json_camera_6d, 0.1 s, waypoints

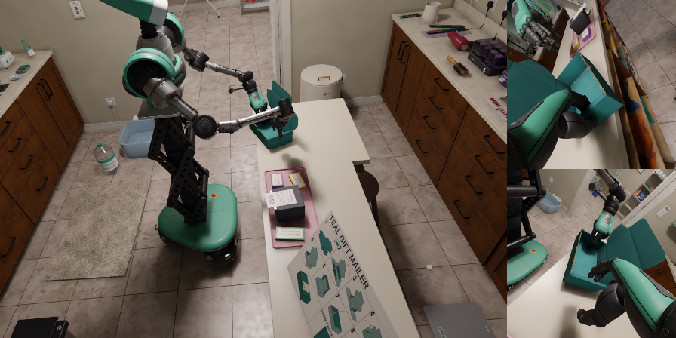R 112 -167 1610, 8 72 68, -19 -66 72, 62, tips 15 8 124, 24 85 126, 6 85 125, -10 41 66, -21 40 59. L 30 -273 1872, 20 67 71, -41 -60 68, 4, tips 16 -48 124, 23 -67 124, 7 -66 124, -11 -43 56, -22 -42 51. Base. Camera 2007, -8 -72 -68
{"right": {"position": [0.112, -0.167, 1.610], "rotation": [-0.977, 0.193, -0.086, -0.194, -0.661, 0.724], "gripper": 0.062, "thumb": [0.015, 0.008, 0.124], "index": [0.024, 0.085, 0.126], "middle": [0.006, 0.085, 0.125], "ring": [-0.010, 0.041, 0.066], "little": [-0.021, 0.040, 0.059]}, "left": {"position": [0.030, -0.273, 1.872], "rotation": [-0.890, 0.430, -0.152, -0.409, -0.604, 0.684], "gripper": 0.004, "thumb": [0.016, -0.048, 0.124], "index": [0.023, -0.067, 0.124], "middle": [0.007, -0.066, 0.124], "ring": [-0.011, -0.043, 0.056], "little": [-0.022, -0.042, 0.051]}, "base": [0.000, 0.000, 0.000]}

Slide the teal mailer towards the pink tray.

{"right": {"position": [0.115, -0.154, 1.568], "rotation": [-0.996, 0.059, 0.072, 0.011, -0.692, 0.722], "gripper": 0.063, "thumb": [0.015, 0.008, 0.124], "index": [0.024, 0.084, 0.125], "middle": [0.006, 0.084, 0.125], "ring": [-0.010, 0.041, 0.066], "little": [-0.021, 0.040, 0.058]}, "left": {"position": [0.030, -0.274, 1.872], "rotation": [-0.890, 0.430, -0.153, -0.410, -0.605, 0.683], "gripper": 0.001, "thumb": [0.019, -0.078, 0.107], "index": [0.022, -0.055, 0.121], "middle": [0.006, -0.052, 0.119], "ring": [-0.010, -0.043, 0.056], "little": [-0.022, -0.041, 0.052]}, "base": [0.000, 0.000, 0.001]}
